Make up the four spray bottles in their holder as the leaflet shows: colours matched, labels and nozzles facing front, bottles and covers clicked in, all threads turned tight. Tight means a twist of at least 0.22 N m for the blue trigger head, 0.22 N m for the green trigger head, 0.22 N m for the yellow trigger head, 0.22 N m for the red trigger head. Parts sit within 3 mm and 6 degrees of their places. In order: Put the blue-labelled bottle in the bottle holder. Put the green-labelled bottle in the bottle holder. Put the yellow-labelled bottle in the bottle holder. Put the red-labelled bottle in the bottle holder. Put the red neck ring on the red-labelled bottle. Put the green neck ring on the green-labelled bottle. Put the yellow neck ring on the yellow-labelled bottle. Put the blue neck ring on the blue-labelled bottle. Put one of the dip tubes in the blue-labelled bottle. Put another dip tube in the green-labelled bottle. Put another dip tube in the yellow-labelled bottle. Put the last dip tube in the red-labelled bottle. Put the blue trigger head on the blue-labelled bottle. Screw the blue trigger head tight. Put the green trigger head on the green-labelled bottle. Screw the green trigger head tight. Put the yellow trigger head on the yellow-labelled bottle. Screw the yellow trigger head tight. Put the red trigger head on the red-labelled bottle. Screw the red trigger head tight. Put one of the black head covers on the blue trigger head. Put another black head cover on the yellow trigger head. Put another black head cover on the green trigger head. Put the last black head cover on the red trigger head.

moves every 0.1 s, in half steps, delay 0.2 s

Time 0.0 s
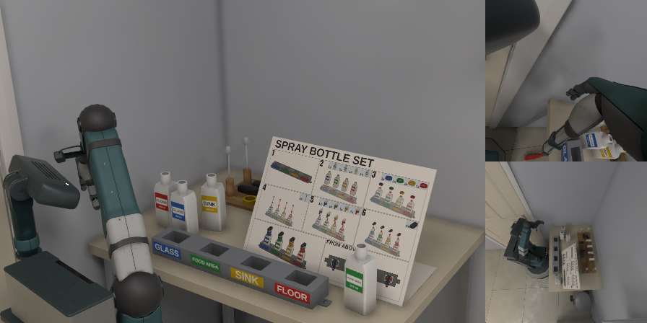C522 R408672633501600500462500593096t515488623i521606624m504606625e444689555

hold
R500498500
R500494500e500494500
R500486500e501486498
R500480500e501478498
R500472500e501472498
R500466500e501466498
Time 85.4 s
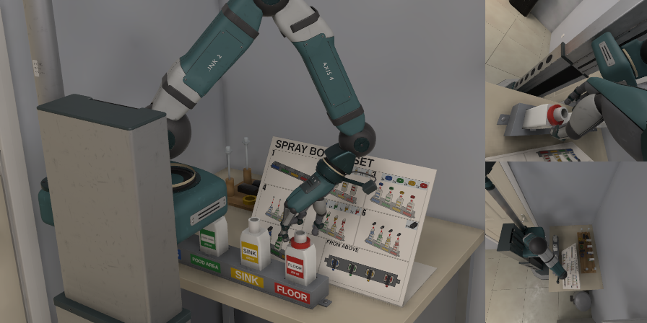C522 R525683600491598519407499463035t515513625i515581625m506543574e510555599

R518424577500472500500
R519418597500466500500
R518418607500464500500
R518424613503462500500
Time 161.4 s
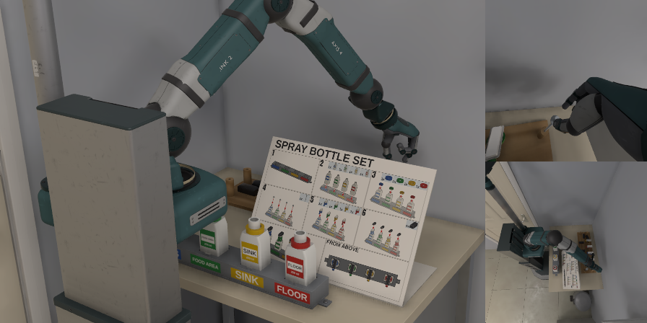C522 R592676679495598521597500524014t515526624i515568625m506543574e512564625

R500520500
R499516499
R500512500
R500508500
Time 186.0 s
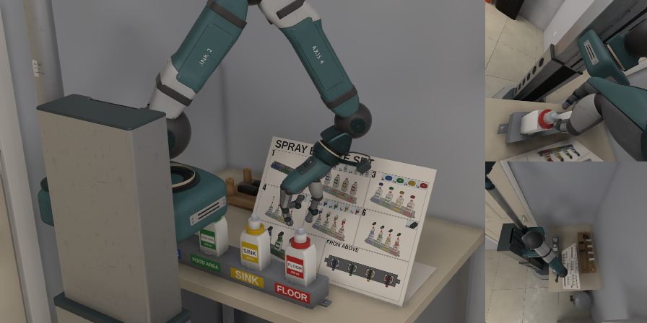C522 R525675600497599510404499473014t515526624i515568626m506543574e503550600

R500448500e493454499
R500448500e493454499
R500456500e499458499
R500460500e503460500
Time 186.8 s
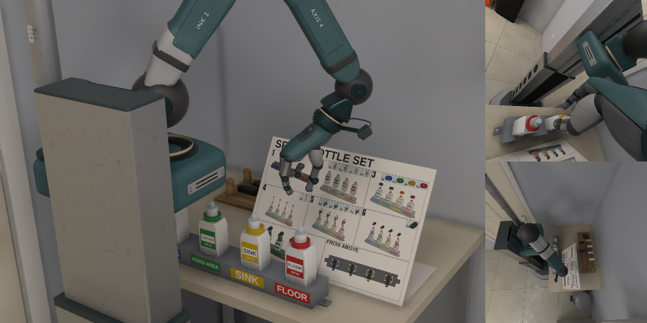C522 R525656600497599510404499473014t515526624i515568626m506543574e502533600

R500458500e503458500
R499466499e508462500
R500478500e510472501
hold
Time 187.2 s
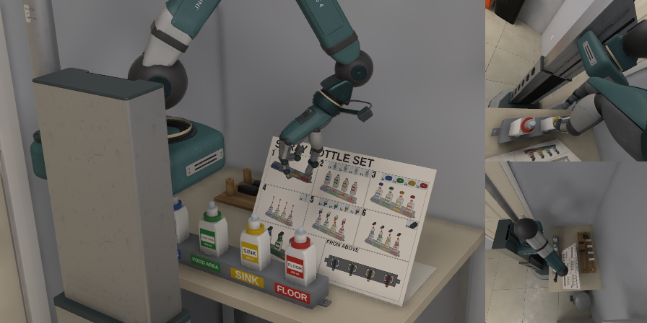C522 R525647600497599510404499473014t515526624i515568626m506543574e502524600

hold
hold
hold
hold
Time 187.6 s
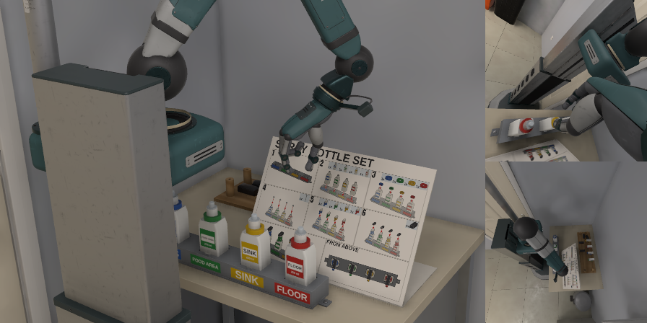C522 R525646600496599510404499473014t515526624i515568626m506543574e504520600

R502490507510486495500t500490501i500509500
R503480520521470489500t500479501i500521500
R509470546531446485500t500480500
R515464574538426480500
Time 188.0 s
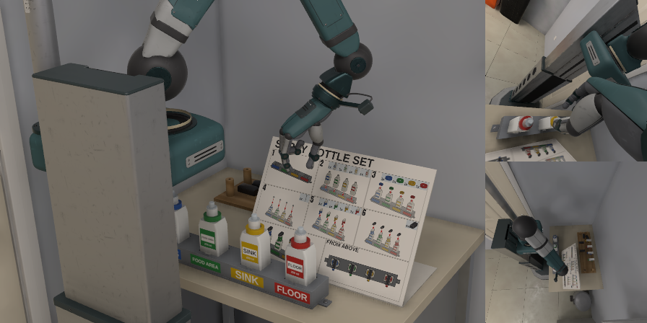C522 R525645602498599514406503467021t515522625i515572626m506543574e502519600

R523466593539414479500t500495499
R527472600538410480500
R533480599538408480500
R536488599535408480500
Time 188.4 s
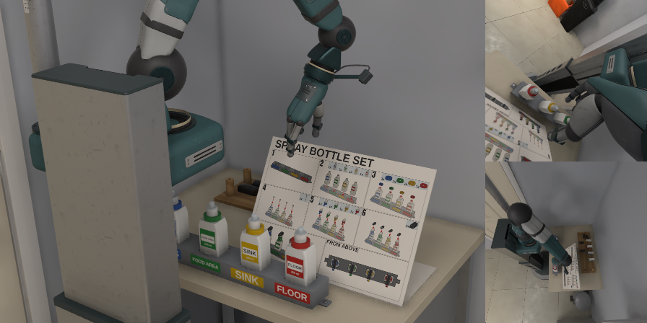C522 R529638619497592539438528427045t515505624i515588626m506543574e491514603

R537498598532410481500
R539506599530410479500
R540514598526410478500
R540520598525410477500
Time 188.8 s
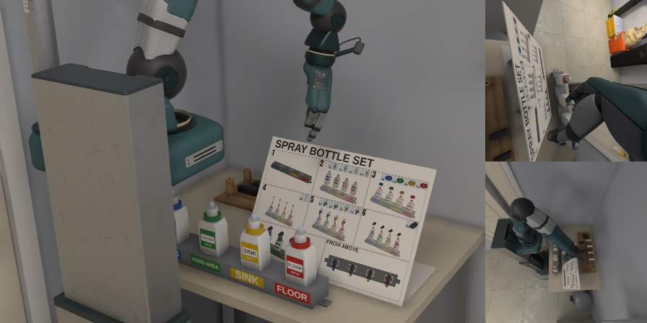C522 R535635642478583552499553415046t515505624i515589626m506543574e488513609

R537530598522410474500
R534540598519412471500
R530548597516414471500
R529554595513414468500
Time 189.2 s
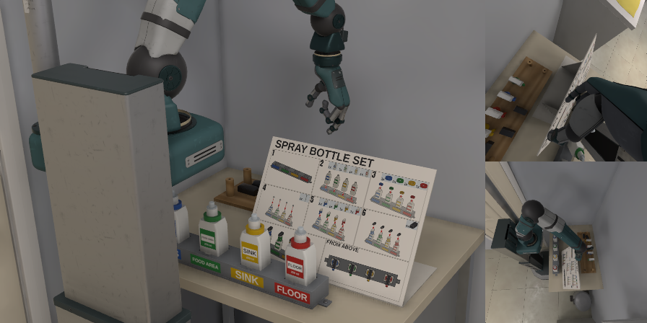C522 R543640662459580543558560444046t515505624i515589626m506543574e493517617

R524564591512416467500
R520570590509418464500
R516578586507420463500
R513586583506422462500
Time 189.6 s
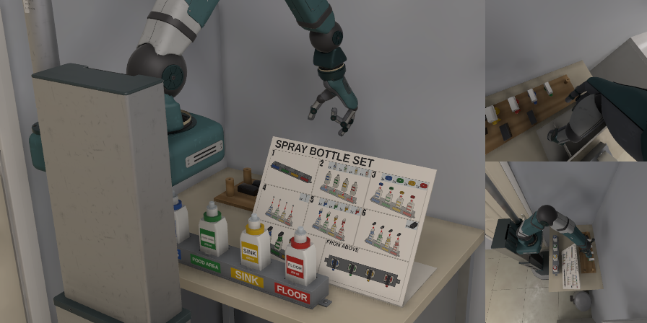C522 R548652681456587522589546497046t515505624i515589626m506543574e500526628

R508592576503428462500
R504594569502434460500
R500590558502442463500
R497584547500450467500
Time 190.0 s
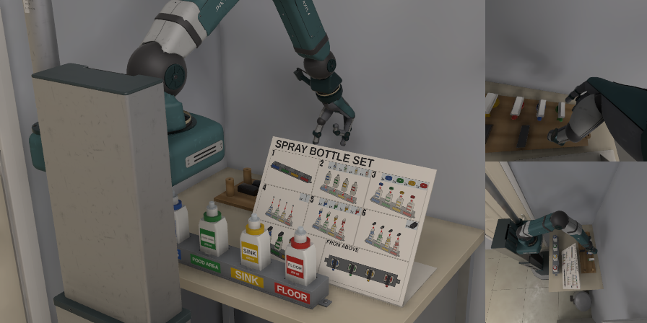C522 R552670697474597503585521548046t515505624i515589626m506543574e506540641

R498576534499460472500
R497566524501468476500
R496554516501478482500
R497542509500486489500
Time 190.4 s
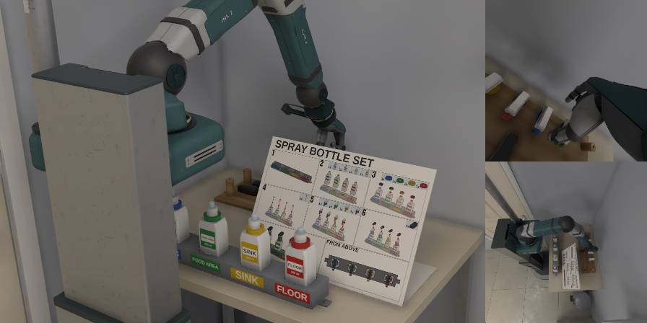C522 R553687706497600496567505574046t515505624i515589626m506543574e509555651

R500530503500494494500
R500518500
R500508500501500499500
hold
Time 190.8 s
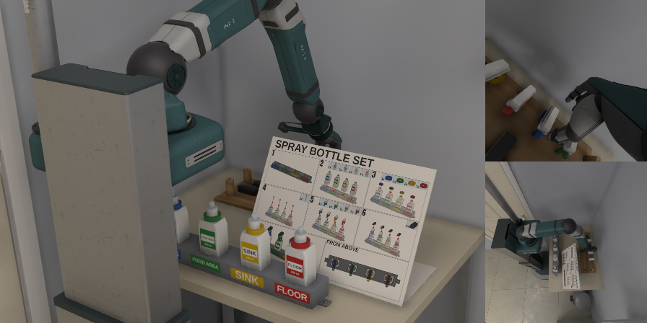C522 R552695708504600496560501580046t515505624i515589626m506543574e510563654

hold
hold
hold
R499512499
R499526499
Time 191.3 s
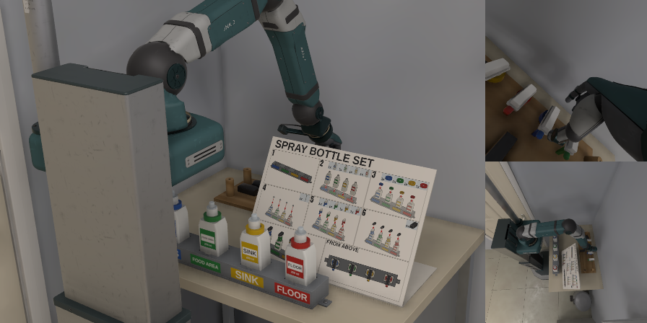C522 R552695708505600497559500580046t515505624i515589626m506543574e510564654

R500532500
R500528500
R500522500
R500518500
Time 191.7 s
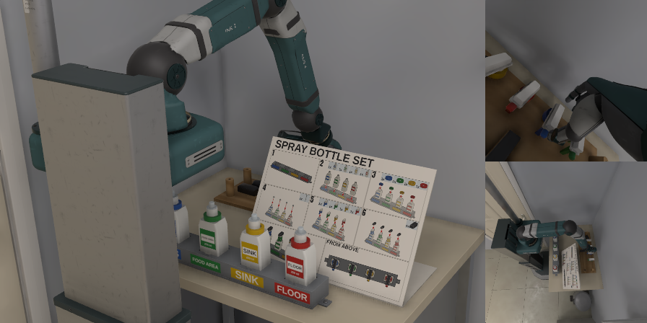C522 R552700708505600497560500580046t515505624i515589626m506543574e511568655

R500514500
R500510500t500506500i500496500
hold
Rt500506500i500496500
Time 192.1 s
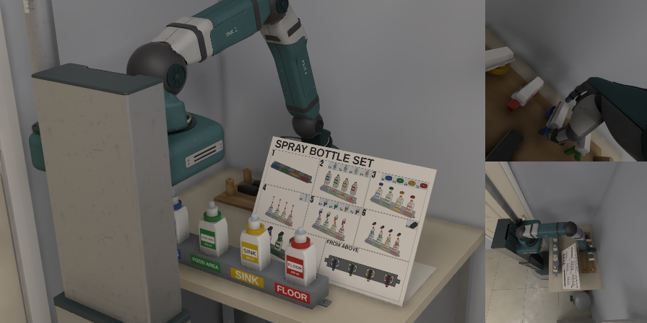C522 R552704708505600497560500580046t515505624i515589626m506543574e511571656

Rt500505500i500496500
Ri500496500
Rt500503500i500496500
Rt500503500i500495500
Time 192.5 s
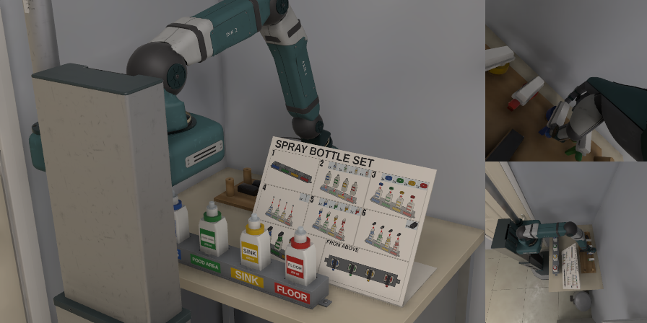C522 R552704708505600497560500580036t515512624i515583626m506543574e511572656

Rt500499500i500499500
Rt500503500i500497500m500500499
Rm500500497
R500500500501502501500t500505500i500496500
R500500500504512507500m500500497
R501502499510524515500m500500497
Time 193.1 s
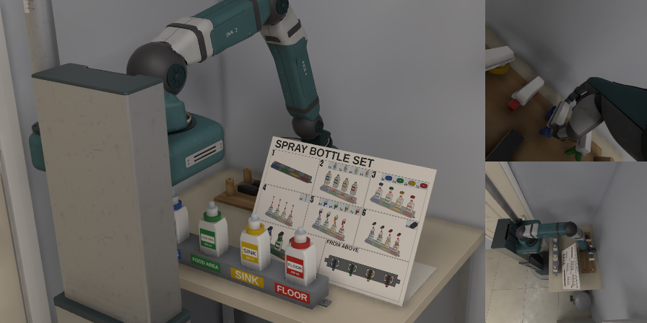C522 R552704708505600497560500580034t515513624i515581626m506543572e511572656

R501502499515532516500
R500502497518534516500
R500502497518534516500
R501502499517530514500
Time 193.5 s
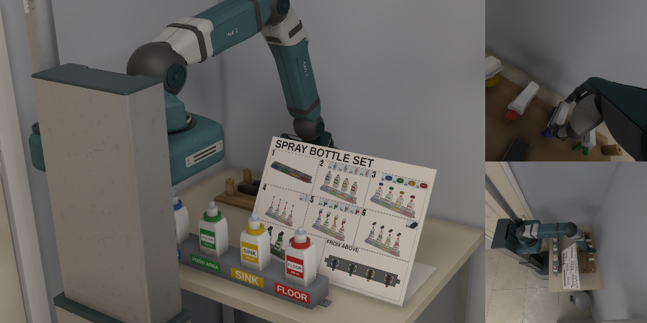C522 R552704708495600505573500568033t515514624i515581626m506544569e512572656

R501502499512518508500
hold
hold
Rt501505499i501494499
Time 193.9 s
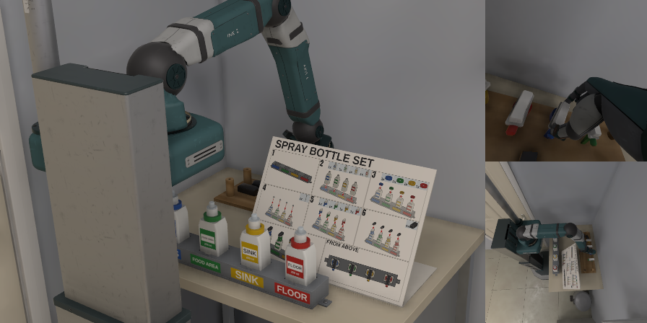C522 R552704708489598517584500555033t515514624i515581626m506543569e513572655

R500498500t501509499i501490499m500501498
R500482500t501511499i501489499m500500497
R500462500t501512499i501489499
R499450499m500500497
R491448497496498502500
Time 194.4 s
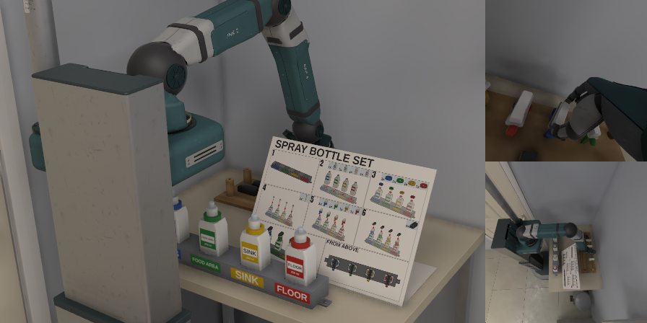C522 R552703708489598517584500555033t515514624i515580625m506544567e513571655

R472448495492492503500m500501498
R445446492486484503500
R419440487480476503500
R400434483477468504500
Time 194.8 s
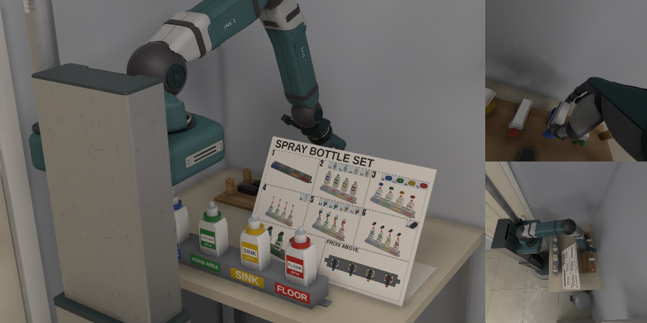C522 R550693708488598514582502557032t515515624i515580625m506544564e510561653

R390436482477464501500
R386440484482460499500
R384444487489458495500
R386450490494458492500
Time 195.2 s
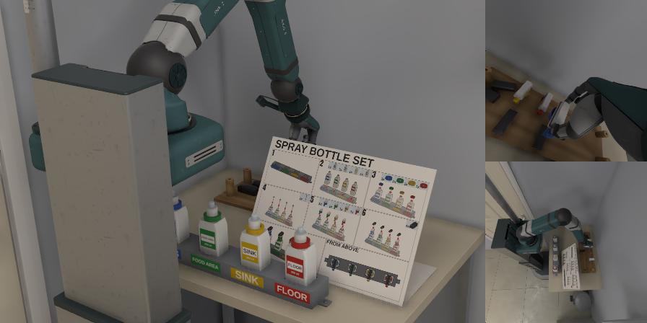C522 R530680704485599497569512572032t515515624i515580625m506545564e499545651

R401462492500464492500
R419472496503472491500
R443482499503480494500
R463490501503488497500
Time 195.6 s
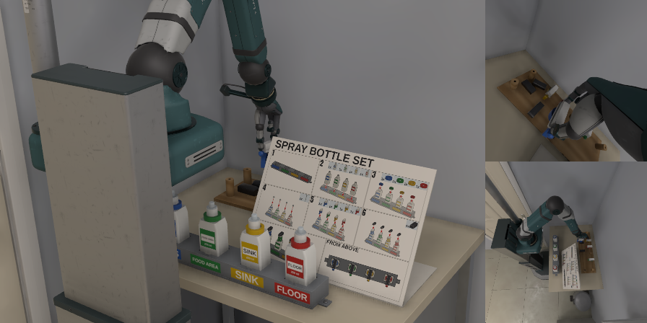C522 R509669701494599489547513588032t515515624i515580625m506545564e486533648

R480496501501494499500
hold
hold
hold
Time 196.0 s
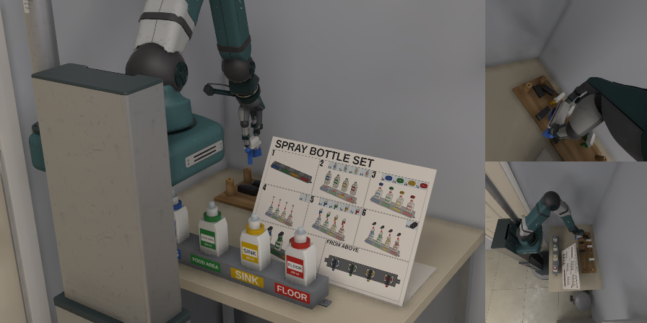C522 R501667701498600490538509592032t515515624i515580625m506545564e481530647

B497500500
B488500500
R499498499 B474500500
B461500500
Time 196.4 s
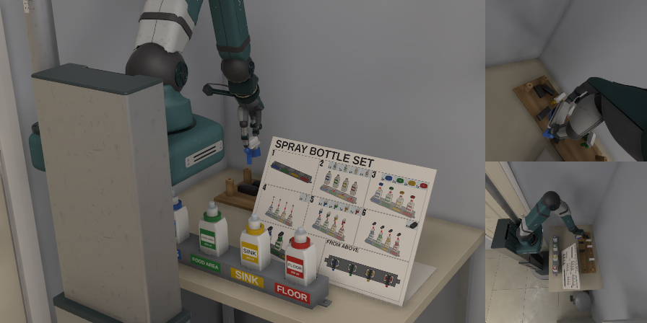C522 R500667700498600490537510592032t515515624i515580625m506545564e481530647

B450500500
B442500501
B437500501
B436500501
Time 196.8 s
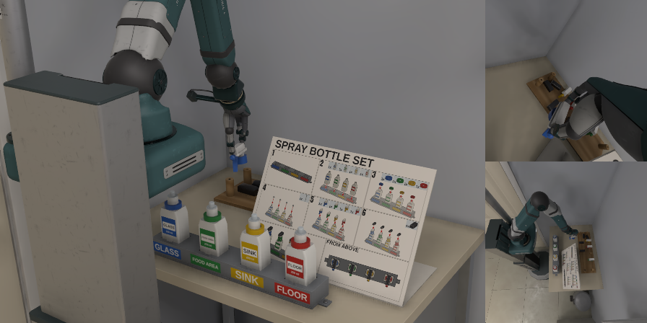C522 R490667686498600490537510592032t515515624i515580625m506545564e472530635

B437500500
B442500500
B450500500
B461500501
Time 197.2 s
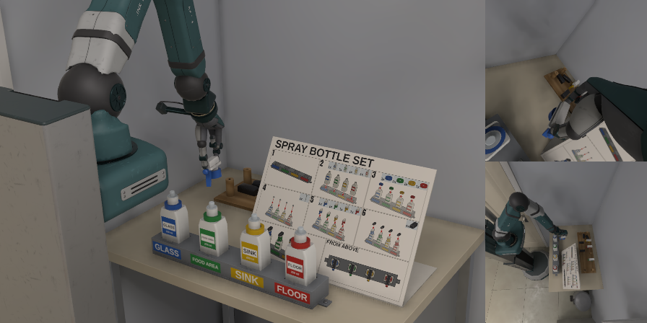C522 R474666664498600490537510592032t515515624i515580625m506545564e456530614

B474500500
B487500500
hold
hold
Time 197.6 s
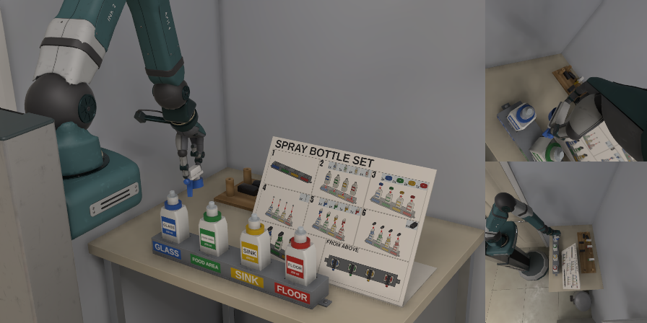C522 R465666652498600491537509592032t515515624i515580625m506545564e446530600

hold
hold
R487492496500496500500
R474486498501492499500
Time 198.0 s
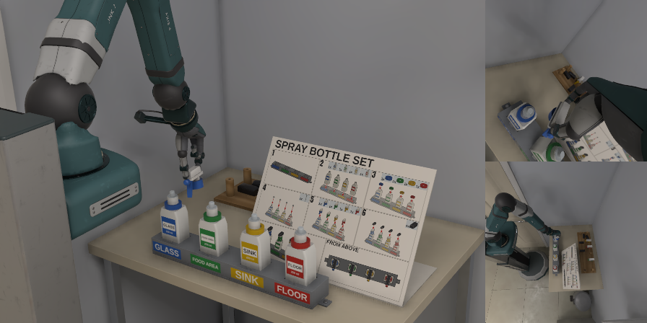C522 R465667652498600490537510592032t515515624i515580625m506545564e446530599

R460484496503486494500
R450488494504480493500
R449490496507480493500
R456492497508484494500
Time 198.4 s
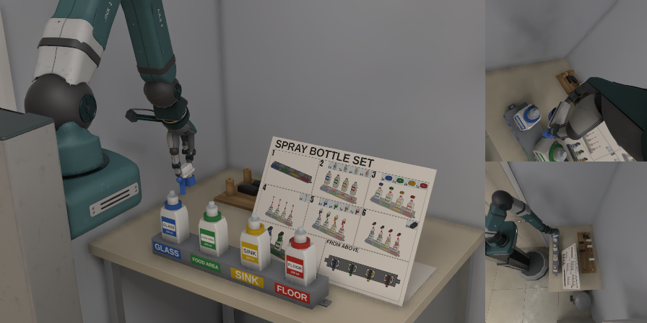C522 R459664652501600492530507595032t515515624i515580625m506545564e443528598

R466498498507486496500
R475506501506490497500
R483510501504494498500
R492508500
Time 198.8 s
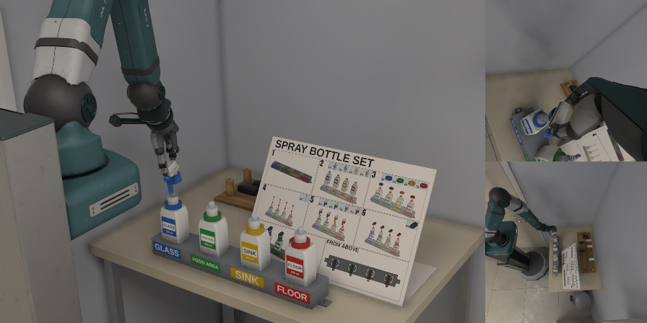C522 R451663651507600497519501598032t515515624i515580625m506545564e438526597

R497504500
hold
hold
hold
hold
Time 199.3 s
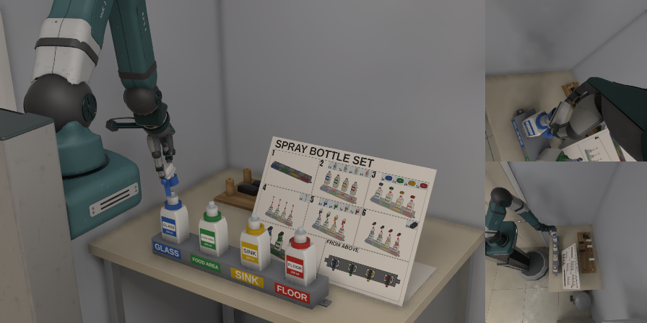C522 R450664652507600499518500598032t515515624i515580625m506545564e438527599

R500500500
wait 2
R500512500
R499524499
R499530499
R499528499
R500520500
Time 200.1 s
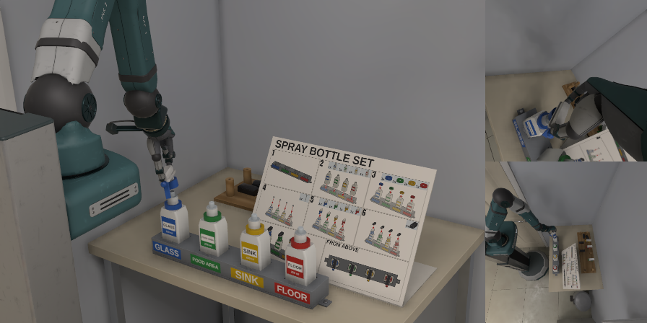C522 R450667652507600499518500598032t515515624i515580625m506545564e438529601

R501514499
R503508500
R506504500
R507502498500502500500
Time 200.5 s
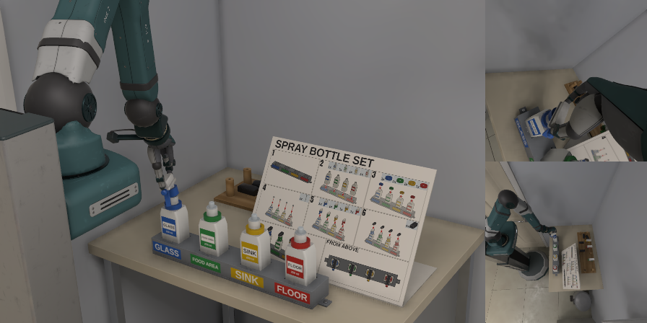C522 R449672652507600499518500598032t515515624i515580625m506545564e439533605

R508502497
R508504497500502500500
R508504500
R506504500
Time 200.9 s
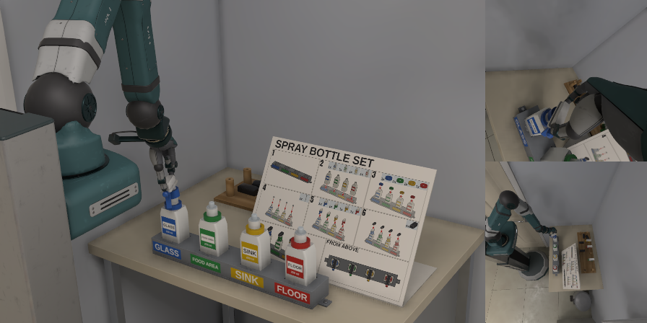C522 R451672651507600499519500598032t515515624i515580625m506545564e440534605

R503504500
R501504499
hold
hold
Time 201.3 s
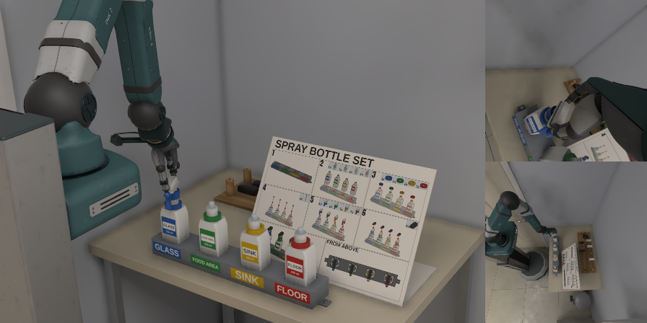C522 R452673651508600498519500598032t515515624i515580625m506545564e441534605

R500500500
hold
hold
hold
R500500500
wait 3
Rt501508499i501492499m500500499
R501502499t500502500i500498500m500500499
R501504499t500499500i500501500m500500501
Rt500497500i500503500m500500501
Rt500494500i500505500
